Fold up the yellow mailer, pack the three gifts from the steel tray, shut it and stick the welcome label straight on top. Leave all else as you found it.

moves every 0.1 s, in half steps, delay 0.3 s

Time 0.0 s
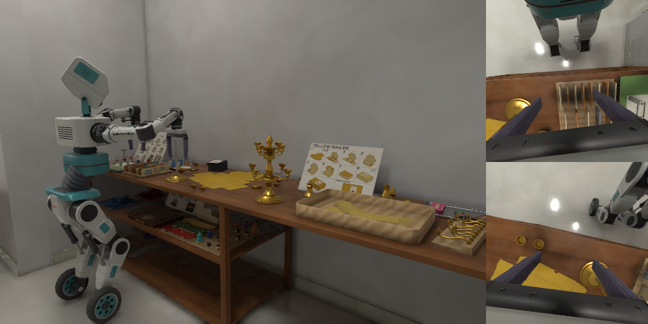C510 R401576718500600500419500559128e376532651 L318572782500600500419500558128e255515822

hold
R515492490496500493500
R542480474489502480500
R559472466484502473500
R562470462483500471500
R562472462481502470500
R562472462481502470500
R562470462481502468500
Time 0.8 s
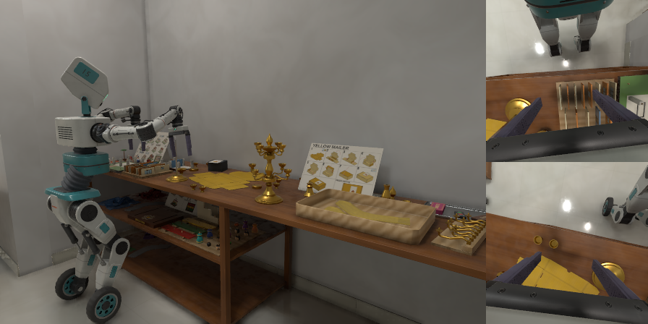C510 R412571711517598490421520558128e376530652 L318572782500600500419500558128e255515822

R562470462483500469500
R560470462483500471500
R562472462483502471500
R562472462481502470500
R562470462481502470500
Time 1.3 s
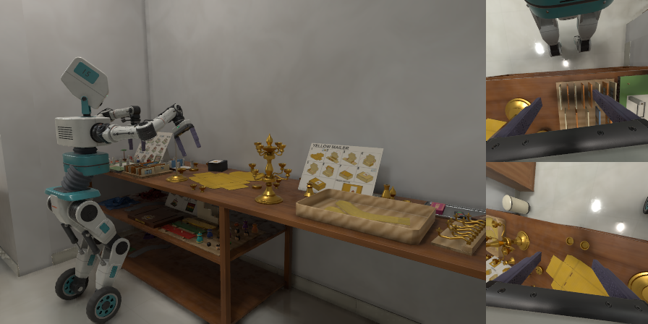C510 R428563701543586474432550553128e376530652 L318572782500600500419500558128e255515822

R544478472487502478500
R520490489495500488500
hold
hold
hold
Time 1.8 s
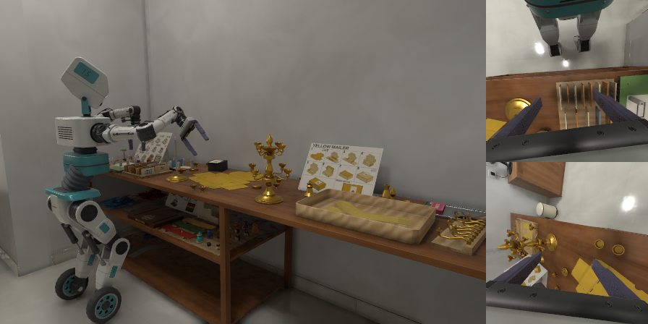C510 R441557693559572463445569547128e376531652 L318572782500600500419500558128e255515822

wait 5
R479510509503502505491
R458518520506502508500
R452520527508502510500e499488502 Le500502500
R445522527509504513490e499476502 Le500502500
R429528533512506516500e498472501
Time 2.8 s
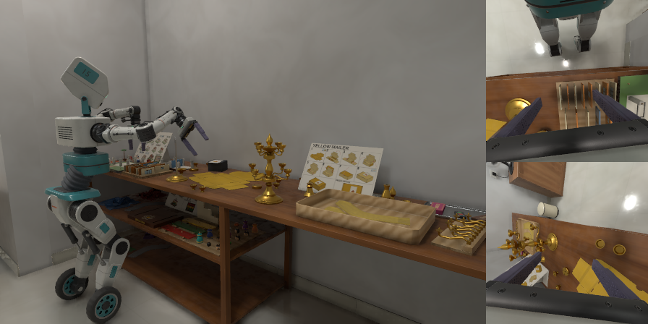C510 R438558695558573464444568548128e376532651 L318572782500600500419500558128e255515822

R411536539514508518490e499474504
R406538543513508520500e504484509
R405540545515506521491
R407540546515506521500
R407538546515506521491e508498517
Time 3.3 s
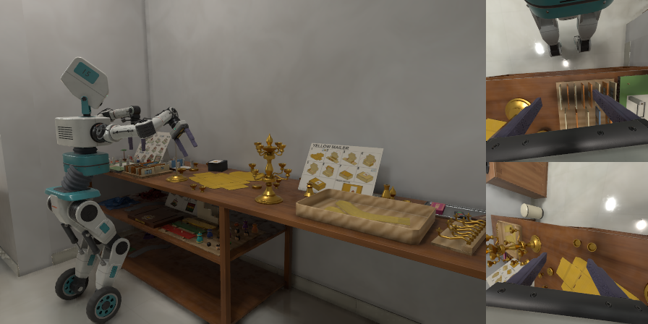C510 R419566704547583469439555557100e376526653 L318572782500600500419500558128e255515822

R405540545515506521500e508500517
R405542545515506521491e507494514
R407538546515508521500e507490514
R407538546515508521491e506488516
R407540548517506521500e505488520
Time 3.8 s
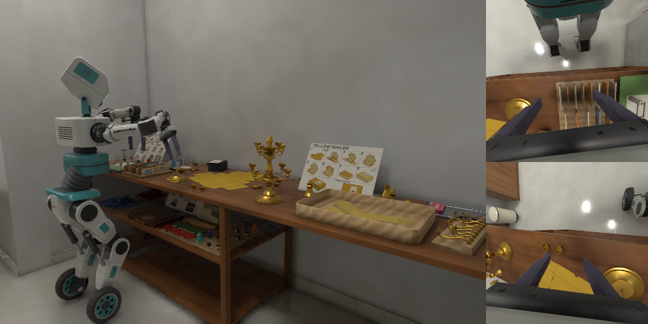C510 R394576716530593479435536567073e378524657 L318572782500600500419500558128e255515822

R410544551517506521496
R417550555515506521500
R426558559516506519500
R434564563514504518500e517506544
R445560558512504516500e517516546
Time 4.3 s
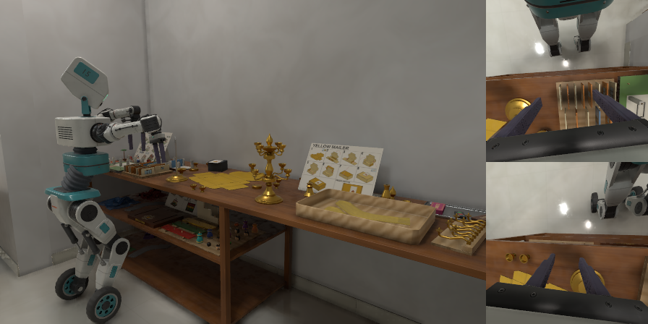C510 R369587729512599491435515575060e380520663 L318572782500600500419500558128e255515822

R470536536
R490510514505500503500
hold
hold
hold
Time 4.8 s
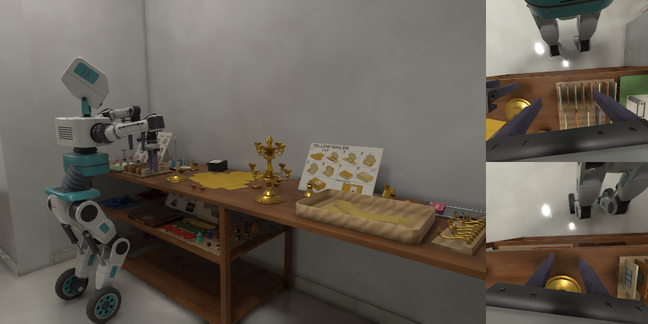C510 R356600741501600499437502578060e383521673 L318572782500600500419500558128e255515822

hold
hold
B500500498
B500500493
B500500486
B500500479
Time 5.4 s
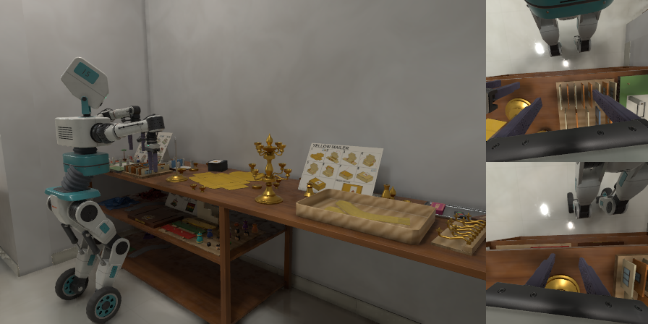C510 R356600741500600500437500578060e383522672 L318572782500600500419500559128e255515822

B500500472
R501500498 B500500466
L501500498 B500500460
B500500454
B500500449
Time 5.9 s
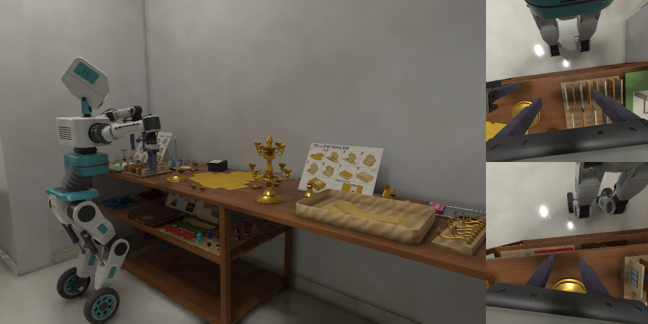C510 R357600733500600500443500582060e380522664 L323572777500600500423500564128e262515821

B500500444
B500500439
B500500434
R501500498 B500500430
L501500498 B500500426
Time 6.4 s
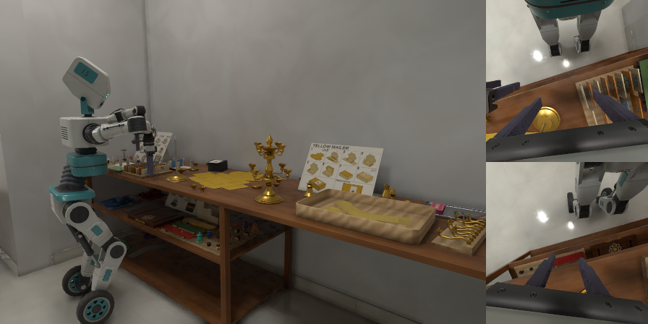C510 R359600713500600500459500591060e368522642 L333572762500600500437500578128e281515818

B500500423
B500500421
B500500419
B500500417
B500500416
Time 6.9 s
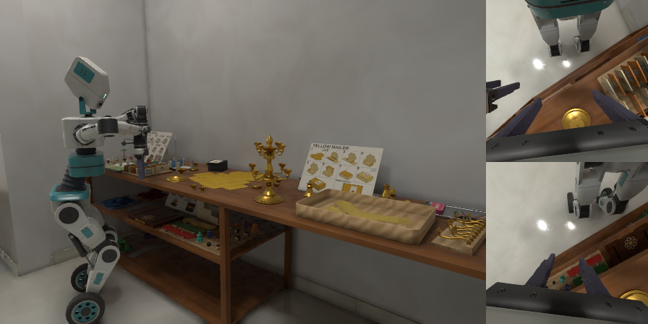C510 R354600684500600500486500599060e344522613 L343572738500600500461500592128e307515806

B500500416
B500500416
B500500416
B500500417
B500500419
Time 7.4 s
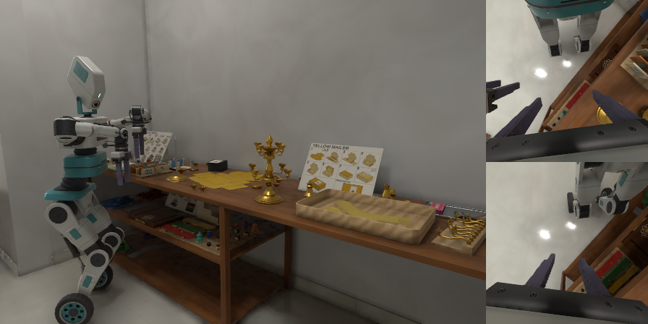C510 R337600651500600500521500598060e299522587 L345572706500600500495500600128e337515780

B500500422
B500500425
B500500427
B500500431
B500500435
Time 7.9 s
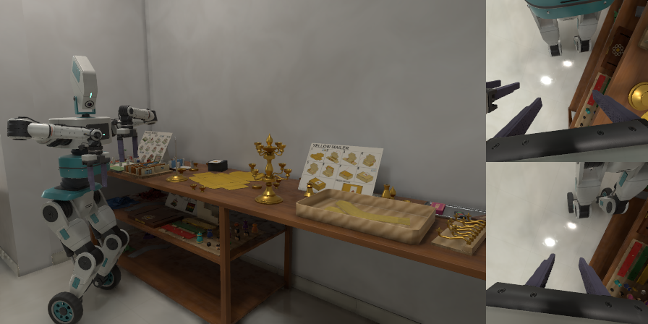C510 R313600629500600500549500587060e258522579 L338572678500600500525500597128e352515751

L502500501 B500500440
B500500444
B500500450
B500500455
R502500501 B500500461
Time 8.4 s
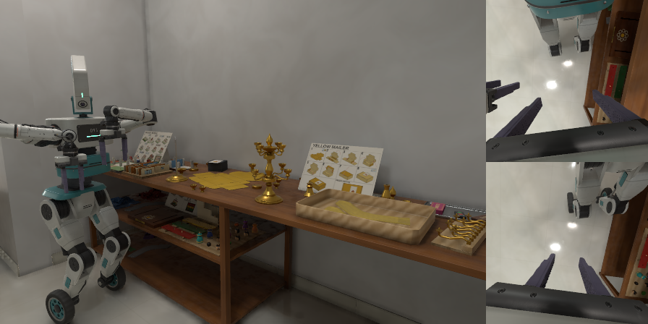C510 R291600617500600500569500573060e225522581 L327572659500600500548500588128e358515726

B500500468
B500500474
B500500480
L501500502 B500500487
R502500501 B500500494
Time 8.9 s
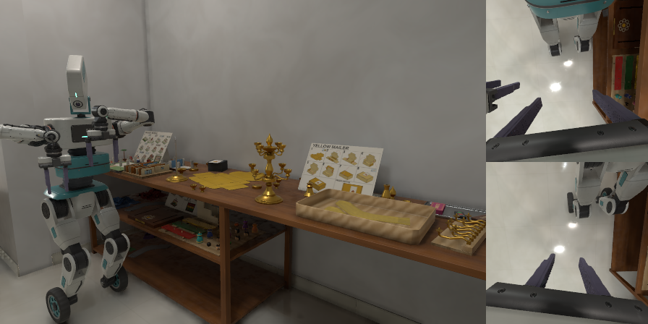C510 R278600613500600500578500563060e209522585 L319572650500600500559500581128e358515714

B503500499
B510500501
B519500500
B528500500
B536500500
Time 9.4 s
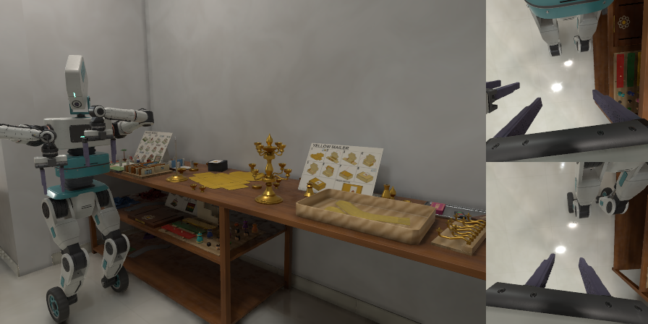C510 R275600611500600500580500560060e205522587 L317572648500600500561500579128e359515709

B544500500
B551500500
B557500500
B561500500
B565500500
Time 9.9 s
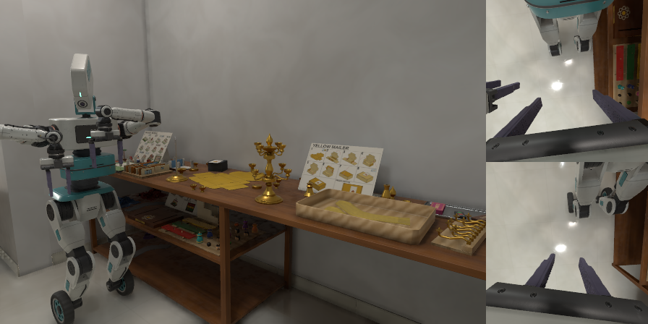C510 R290600600500600500580500561060e218522577 L332572636500600500561500579128e372515699

B567500500
B569500500
B569500500
B568500500
B566500500
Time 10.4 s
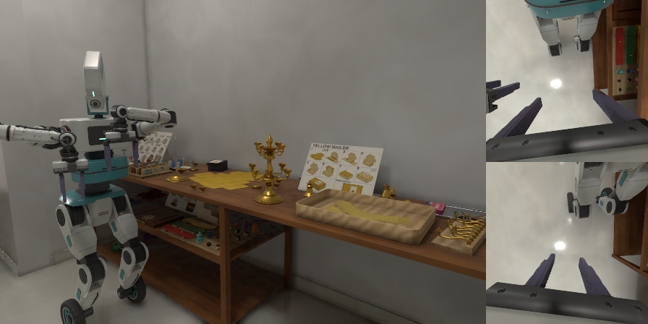C510 R317600578500600500580500561060e244522556 L360572615500600500561500579128e398515679

B563500500
B558500500
B552500500
B546500500
B539500500
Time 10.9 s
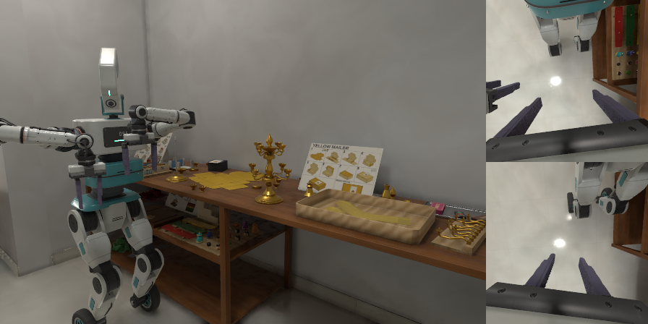C510 R346600556500600500580500561060e273522534 L388572593500600500561500579128e428515656

B531500500
B522500500
B514500500
hold
B500500503
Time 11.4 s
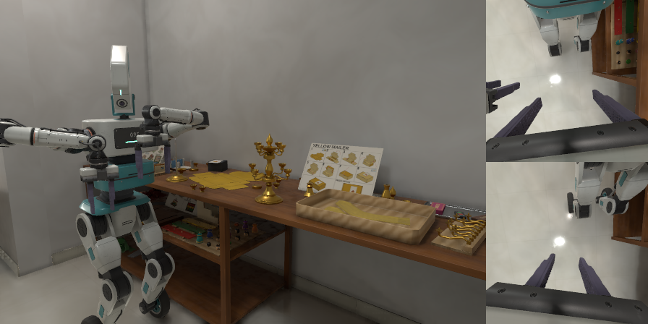C510 R364600542500600500580500561060e294522518 L406573579500600500561500579128e448515640

B499500509
B500500516
B501500522
R502500501 B501500527
B500500533
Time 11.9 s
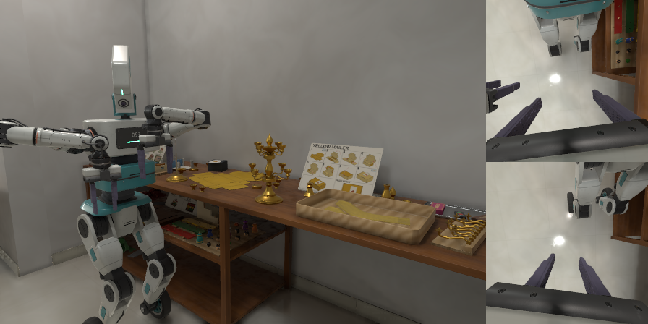C510 R367600542500600500578500563060e298522516 L409572580500600500559500581128e449515642

B500500539
B500500545
L502500501 B500500550
B500500554
B500500558
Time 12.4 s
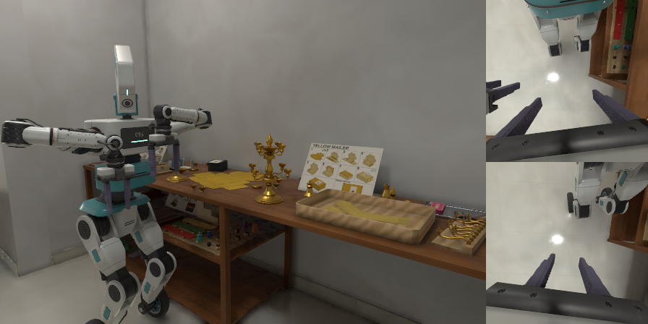C510 R381600546500600500569500572060e316521511 L417572589500600500548500588128e449515656

B500500563
R502500501 B500500568
L499500502 B500500571
B500500574
B500500577
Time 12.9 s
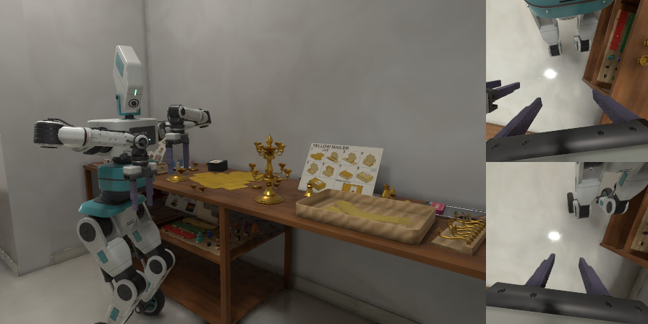C510 R401600556500600500553500585060e340521508 L427572605500600500529500596128e445515675

B500500579
B500500581
B500500583
B500500584
B500500585
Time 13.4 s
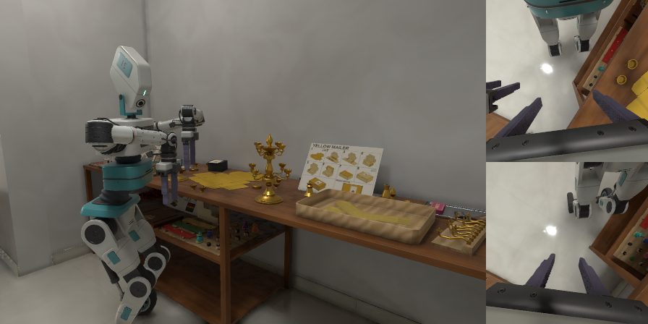C510 R424600577500600500526500596060e380521513 L435572631500600500501500600128e433515703

B500500585
B500500585
B500500584
B500500583
B500500581
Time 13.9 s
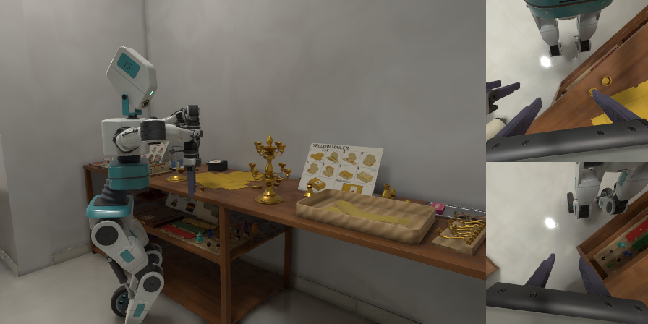C510 R443600609500600500491500600060e427521537 L435572664500600500466500594128e405515732

B500500579
B500500577
B500500574
B500500571
B500500567
